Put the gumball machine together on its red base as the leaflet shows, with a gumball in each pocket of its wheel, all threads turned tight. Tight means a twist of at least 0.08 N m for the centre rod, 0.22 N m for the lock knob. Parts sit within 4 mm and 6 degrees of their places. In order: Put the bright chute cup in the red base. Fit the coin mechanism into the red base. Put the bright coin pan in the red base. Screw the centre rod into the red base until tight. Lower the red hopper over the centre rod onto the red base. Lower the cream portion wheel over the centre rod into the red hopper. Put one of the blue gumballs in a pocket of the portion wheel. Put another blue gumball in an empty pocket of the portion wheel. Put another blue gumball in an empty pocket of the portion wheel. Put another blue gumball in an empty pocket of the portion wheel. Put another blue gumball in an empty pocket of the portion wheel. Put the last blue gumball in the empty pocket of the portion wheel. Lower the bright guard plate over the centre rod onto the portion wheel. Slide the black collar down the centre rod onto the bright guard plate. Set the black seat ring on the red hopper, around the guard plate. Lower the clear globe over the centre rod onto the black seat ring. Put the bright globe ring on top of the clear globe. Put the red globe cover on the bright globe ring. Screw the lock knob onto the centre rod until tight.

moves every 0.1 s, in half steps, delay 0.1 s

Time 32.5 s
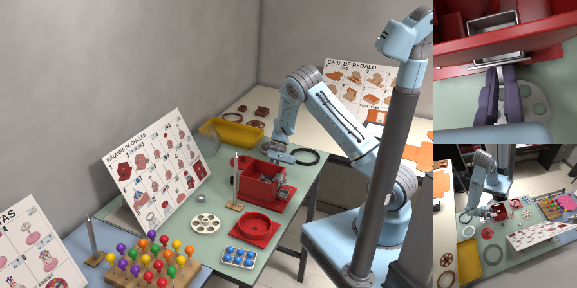C530 R554722567470579446413499549007e572617545

R498500498
hold
R500500500
R502502500500500500510
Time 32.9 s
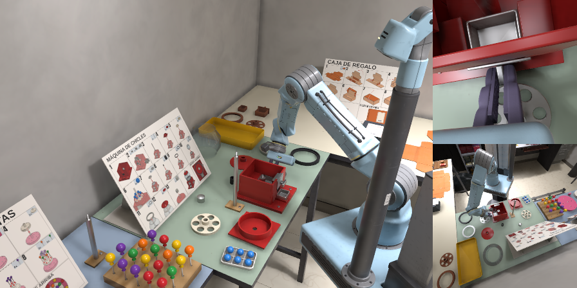C530 R554722566470579446413499548007e572617544

hold
R500500500
hold
hold
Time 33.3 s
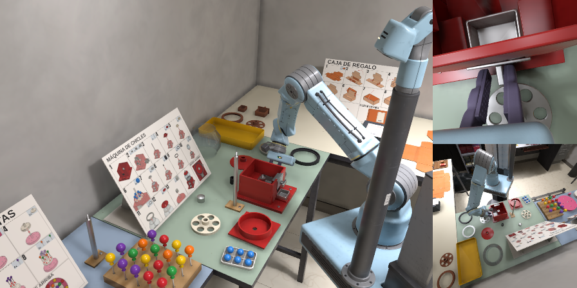C530 R554722566470579446413499549017e572617544

R498500502
R496500502
hold
hold
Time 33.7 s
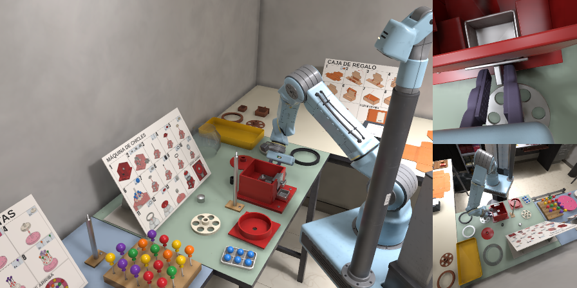C530 R553722566470579446413499549017e572617544

hold
R505486510
R510466519502498500509
R512436521504486498500
R511412515506472497500
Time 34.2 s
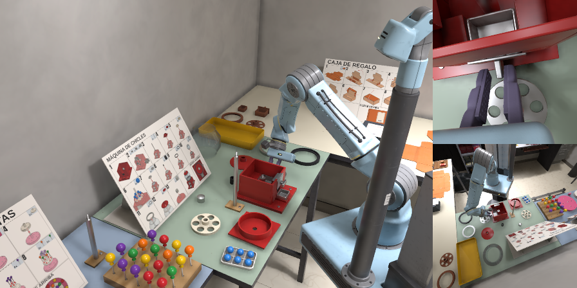C530 R554718568470579446412499548018e574615544

R509394507508460497500
R506382501508452497500
R502378496510448497500
R497380492512446499500e524450450
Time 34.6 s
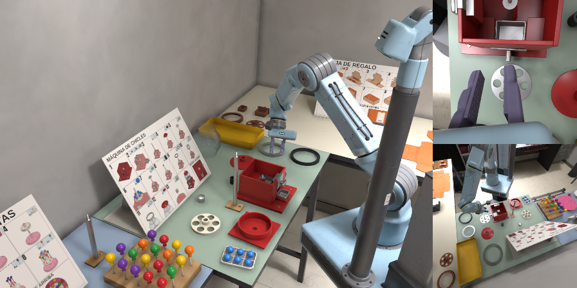C530 R557696570487583445402499521026e581603537

R484384477510446499500
R470392460510446501500
R453414440510446503500
R439438423510446503500
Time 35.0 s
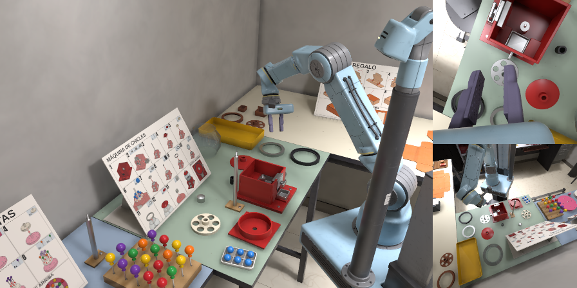C530 R554670566508587452402499481026e586593525

R428466414510446503500
R424484408508446505500
R424496406508448505500
R424504410509448507500
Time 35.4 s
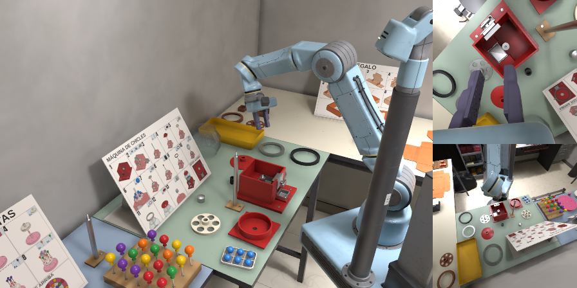C530 R539661547523591466418499443026e584589513

R428510414507450507500
R437516425505456508500
R455520448503468506500
R473522468502480504500
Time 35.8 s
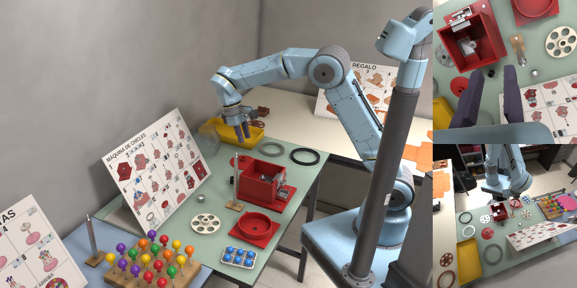C530 R523663529528594481444500417026e578590505

R487516487502490504500
hold
hold
hold
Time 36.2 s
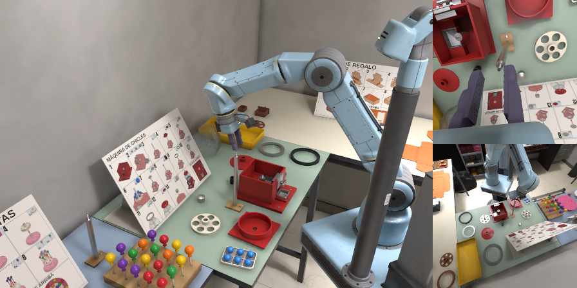C530 R520666525527595485453500412026e576591503

R500516500e492504495
R500532500
R500546500
R502548502
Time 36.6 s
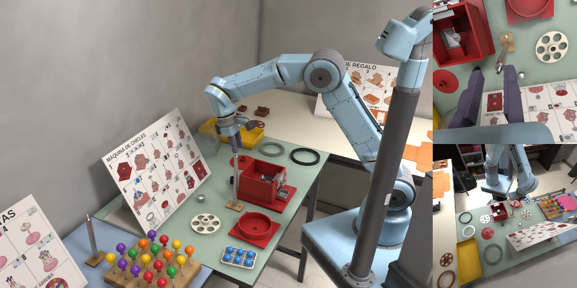C530 R520670525527595485453500412026e575592502

R500546502
R500538502
R502528502
R502518504
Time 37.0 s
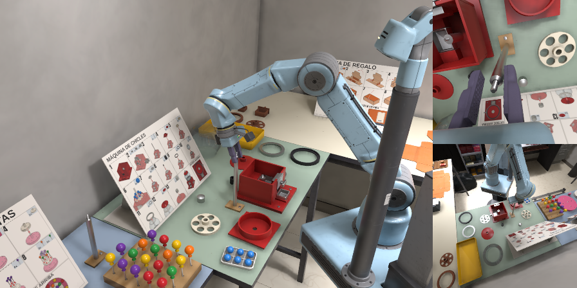C530 R520679525527595485453499412026e572594503

hold
hold
R500500500500500500474
hold
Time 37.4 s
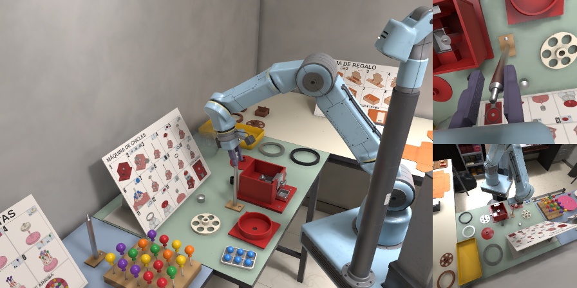C530 R520682525527595485452499412026e571595504

hold
hold
hold
hold
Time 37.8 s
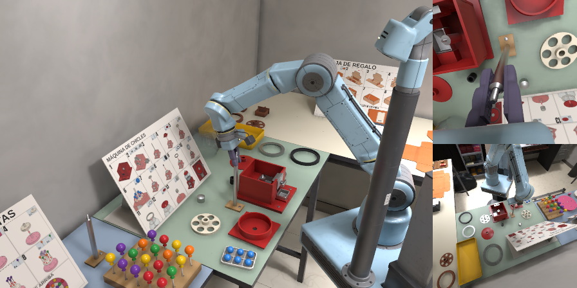C530 R520682525527595485453499412013e571595504

hold
hold
R500484500
R500470500
R500464500
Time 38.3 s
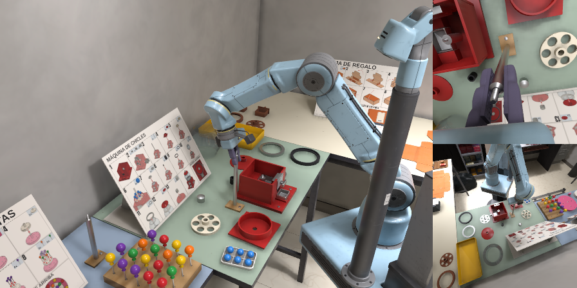C530 R520680525527595485453499412013e572595504

R498468500
R500480500
hold
hold
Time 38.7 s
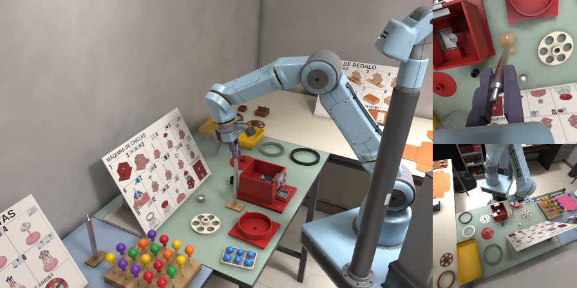C530 R520674525527595485453499412013e574593503

hold
R507480505500488500500
R513460513500472500500
R524440520500460500500
R530432523498452498500
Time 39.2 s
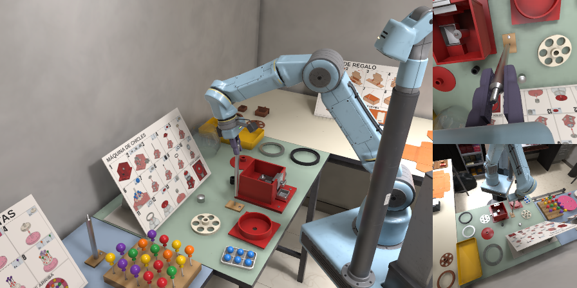C530 R521670527529595488462499408013e576591503

R537432529500448500500
R543438536500446500500
R554456541500448500500
R560480549500448500500
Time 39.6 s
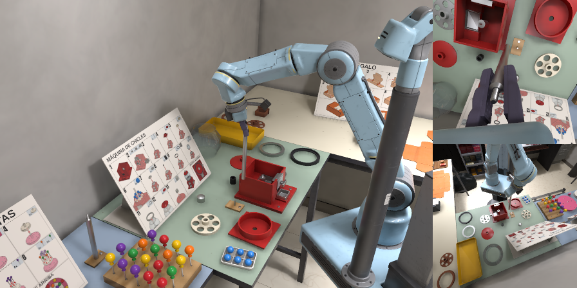C530 R530656533531595499500499400013e585585503

R565500551500446500500
R560514549500448500500
R550520540500458500500
R534520527500470500500
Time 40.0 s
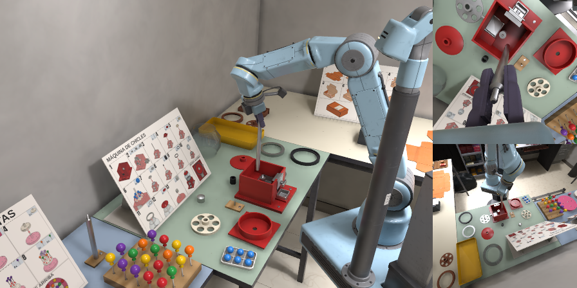C530 R543655544529595512539499408013e596580503

R517512515500484500500
hold
R500498500
hold
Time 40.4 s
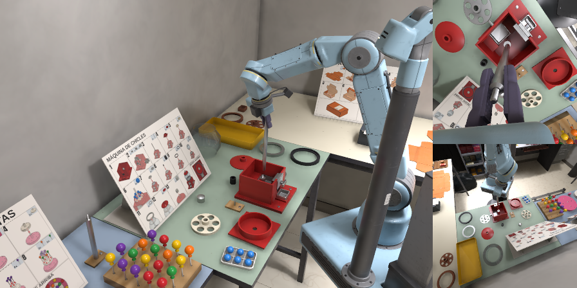C530 R548658548527595515552499414013e600579503

R500500500
R498510500
R498518500
R498522500502500500500
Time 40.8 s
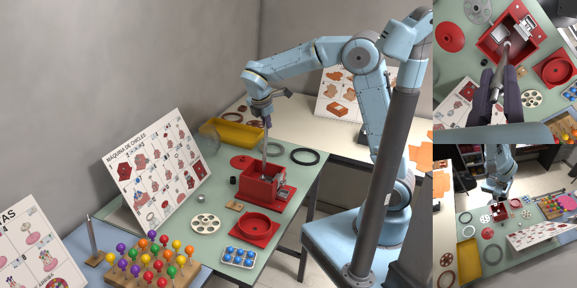C530 R548658548527595515552499414013e599579503

R500522500
R500518500
R500512500
R500506500
